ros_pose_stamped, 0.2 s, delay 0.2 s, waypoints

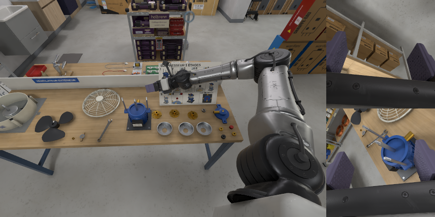R 496 -524 294, 87 25 -43, 1 -87 -49, 94. L 580 193 589, 1 -2 -100, -56 -83 1, 94. Base. Head -62 52. Camera 195 -66 808, 29 -54 -79, -88 -47 0
right_pose: {position: {x: 0.4961, y: -0.5238, z: 0.2938}, orientation: {x: -0.837, y: 0.121, z: -0.486, w: 0.221}}
right_gripper: {position: 0.0940}
left_pose: {position: {x: 0.5801, y: 0.1934, z: 0.5892}, orientation: {x: 0.957, y: -0.290, z: 0.010, w: 0.009}}
left_gripper: {position: 0.0940}
base: {forward: 0.0000, left: 0.0000, turn_left: 0.000}
head: {pan: -1.086, tilt: 0.912}

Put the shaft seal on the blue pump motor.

right_pose: {position: {x: 0.3983, y: -0.6365, z: 0.2163}, orientation: {x: -0.810, y: 0.325, z: -0.487, w: 0.034}}
left_pose: {position: {x: 0.5799, y: 0.1933, z: 0.5895}, orientation: {x: 0.957, y: -0.290, z: 0.010, w: 0.009}}
base: {forward: 0.0000, left: 0.0001, turn_left: 0.000}
head: {pan: -1.083, tilt: 0.912}
